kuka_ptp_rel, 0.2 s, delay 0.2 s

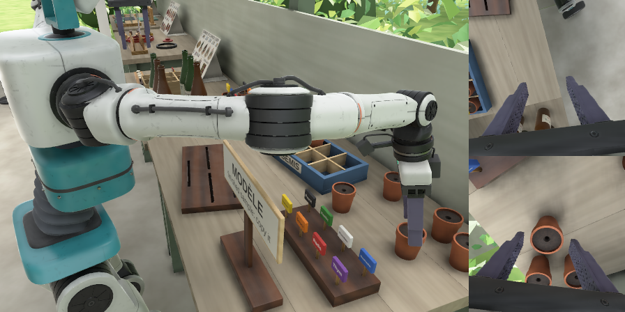R joints 105 60 -118 64 -86 72 -125, 546 -558 75, 13 -16 -98, 79 62 0, 76. L joints 141 69 -105 108 -61 115 -68, 341 351 323, 0 -1 -100, -93 37 0, 65. Torso joints 371. Base. Camera -71 -824 563, 49 73 -49, 82 -57 -2

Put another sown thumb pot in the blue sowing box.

R: PTP_REL {A1 -0.05, A2 -0.02, A3 -0.21, A4 -0.02, A5 0.12, A6 -0.24, A7 -0.02}
R: GRIP(36.4)
L: PTP_REL {A1 0.02, A2 -0.07, A3 0.01, A4 -0.04, A5 0.04, A6 0.02, A7 0.03}
